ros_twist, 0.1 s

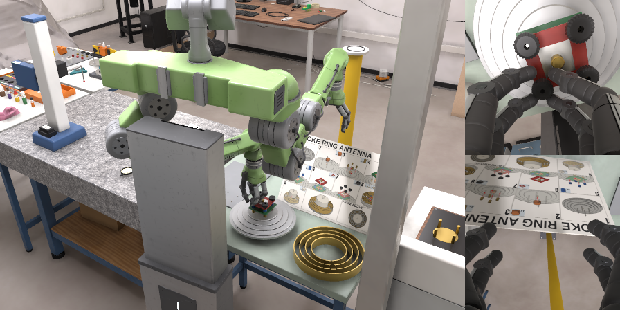R 592 -214 344, 0 0 -100, 0 100 0, 100, tips 18 -58 146, 18 58 147, -18 58 147, -18 -58 147. L 300 -33 124, -1 0 -100, -43 -90 0, 12, tips 18 13 147, 18 -14 147, -18 -13 147, -18 13 147. Base. Camera -971 -641 1139, 76 41 -50, 47 -88 -2

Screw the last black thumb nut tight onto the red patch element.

right_twist: {linear: {x: -0.007, y: 0.001, z: 0.004}, angular: {x: 0.00, y: 0.00, z: 0.00}}
right_gripper: {position: 0.100}
right_thumb: {thumb_x: 0.000, thumb_y: 0.000, thumb_z: 0.000}
right_index: {index_x: 0.000, index_y: 0.000, index_z: 0.000}
right_middle: {middle_x: 0.000, middle_y: 0.000, middle_z: 0.000}
right_ring: {ring_x: 0.000, ring_y: 0.000, ring_z: 0.000}
left_twist: {linear: {x: -0.006, y: 0.001, z: 0.002}, angular: {x: 0.00, y: 0.00, z: 0.00}}
left_gripper: {position: 0.011}
left_thumb: {thumb_x: 0.000, thumb_y: 0.000, thumb_z: 0.000}
left_index: {index_x: 0.000, index_y: 0.000, index_z: 0.000}
left_middle: {middle_x: 0.000, middle_y: 0.000, middle_z: 0.000}
left_ring: {ring_x: 0.000, ring_y: 0.000, ring_z: 0.000}
cmd_vel: {linear: {x: 0.000, y: 0.000}, angular: {z: 0.00}}
